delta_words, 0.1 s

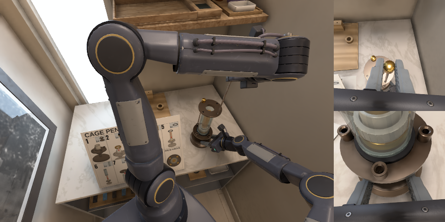R 220 774 438, -48 70 52, 73 0 68, 50. L 222 329 426, -3 72 70, 100 0 4, 17. Base. Head 54 50. Camera 1541, 0 77 64, 100 0 0

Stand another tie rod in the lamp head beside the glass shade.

R down 8 near 1 tipnear 1 close 1 L down 23 tipaway 0 close 2 B500500500 E499500
